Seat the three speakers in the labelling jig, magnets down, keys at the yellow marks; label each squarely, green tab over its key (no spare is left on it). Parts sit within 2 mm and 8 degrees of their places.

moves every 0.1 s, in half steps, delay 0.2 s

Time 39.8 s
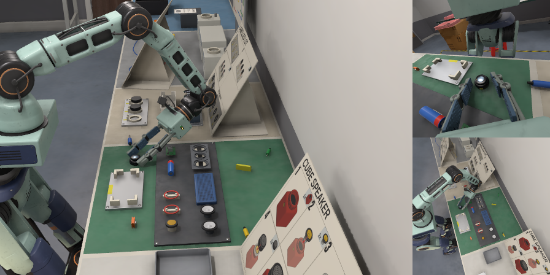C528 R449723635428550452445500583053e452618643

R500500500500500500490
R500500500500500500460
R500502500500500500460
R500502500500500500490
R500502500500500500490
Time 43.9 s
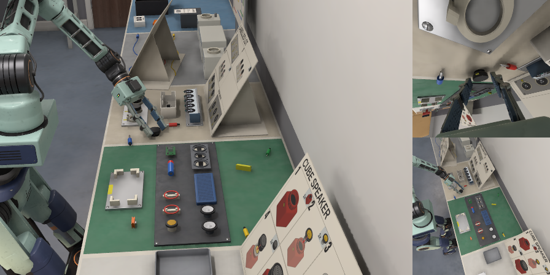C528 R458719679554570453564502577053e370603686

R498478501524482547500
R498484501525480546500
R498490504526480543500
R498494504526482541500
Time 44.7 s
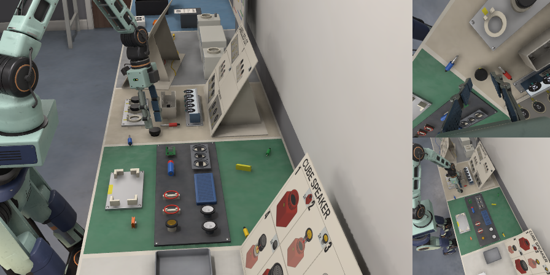C528 R457714680511599491538504593053e409574652

R498506501511494514500
hold
hold
hold
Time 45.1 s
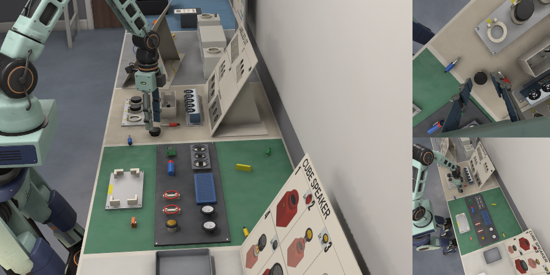C528 R457715680500600500533500595053e418574645

R500502500
hold
hold
hold
R503506498
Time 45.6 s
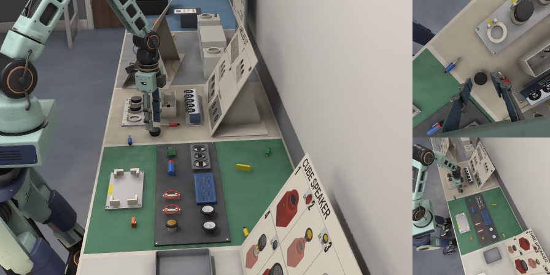C528 R457715680500600500533500594053e418574645

R505512494
R507520492
R504524495
R503520498
R503510500
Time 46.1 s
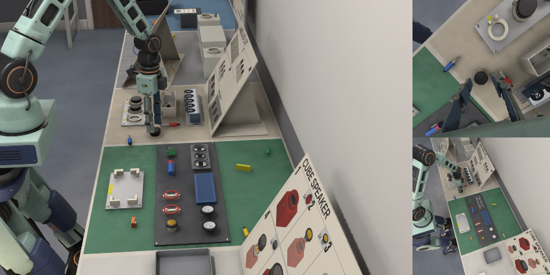C528 R458718679500600500533500594053e420577646

R500504500
hold
hold
hold
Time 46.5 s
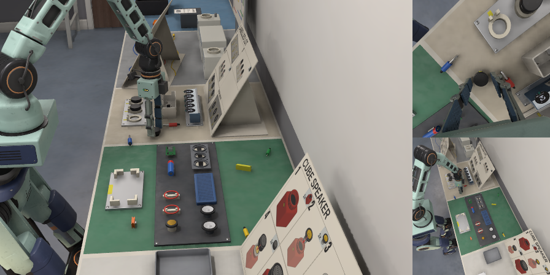C528 R458720679500600500533500594053e421577647

R500500500500500500460
R500500500500500500460
R500500500500500500460
R500500500500500500460
R500500500500500500461
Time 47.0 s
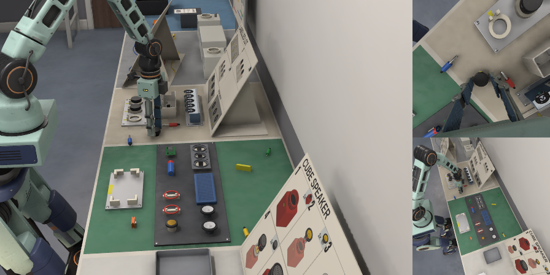C528 R458720679500600500533500594039e421577647

hold
R500496500
R498490501
R491478512500494500500
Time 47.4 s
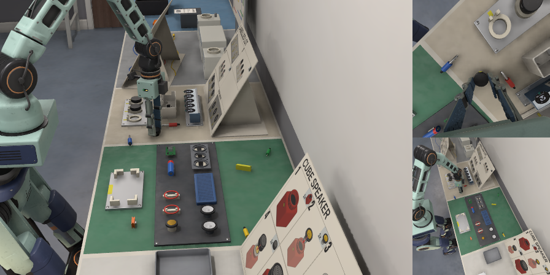C528 R458720679500600500533500594038e421577647

R481464525500484500500
R467458546500470500500
R451460568500458500500
R442472579500452500500
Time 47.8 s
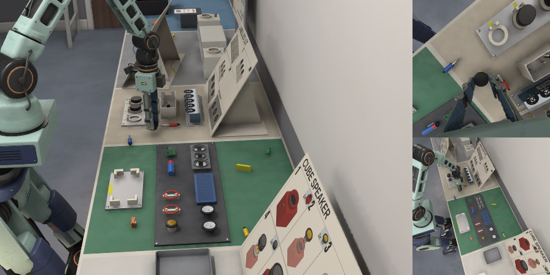C528 R454713685500600500521500598038e416574646

R439488582500450500500
R448504570500456500500
R462514552500466500500
R476516534501478502500
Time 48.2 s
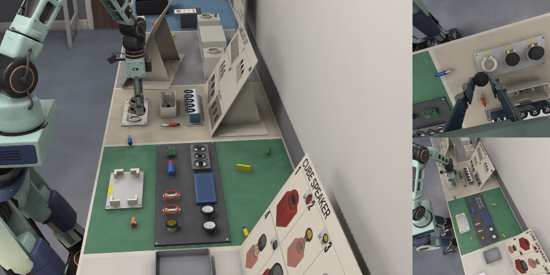C528 R442710701501600500486500599038e411574651

R486514518501488502500
R495508506
hold
R500500500
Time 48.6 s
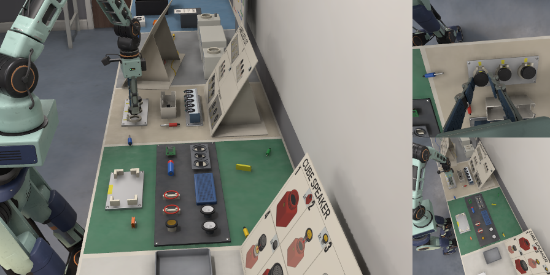C528 R438713706500600500475500597038e412577654

hold
R500500500500498500500
hold
R500500500500500500500
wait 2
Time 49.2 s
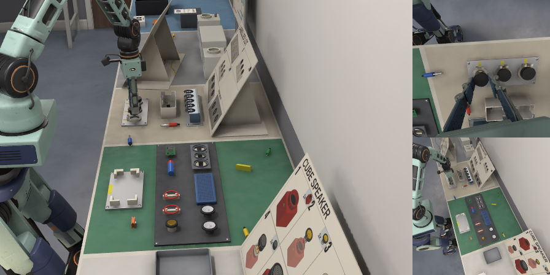C528 R438713706500600500474500597038e412577654

R500506497
R500514497
R500520497
R499524498
R499520498
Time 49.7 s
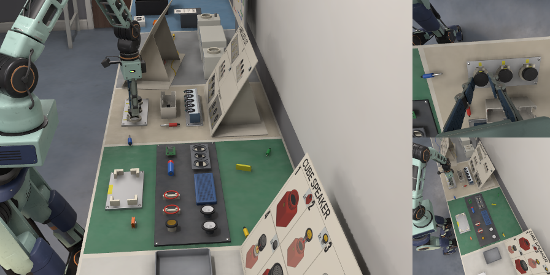C528 R438716705500600500474500597038e413578655

R500512500
R500504500
R500502500
hold
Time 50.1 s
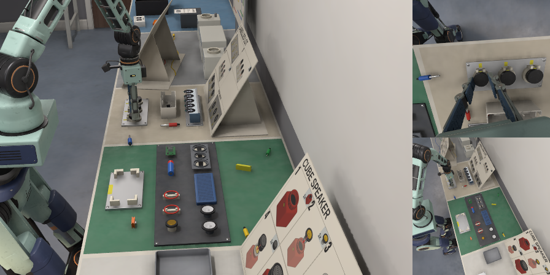C528 R438719705500600500474500597038e413580657

hold
R500502500500500500515
hold
hold
hold
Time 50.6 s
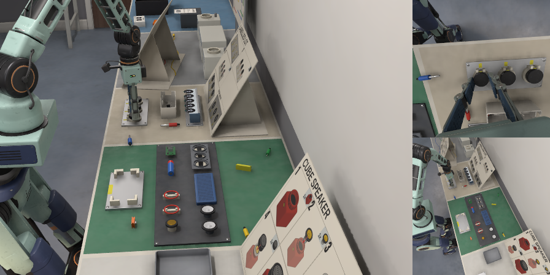C528 R438719705500600500474500597050e413580657

R500496500
R500490500
R504478499500502500500
R511464501
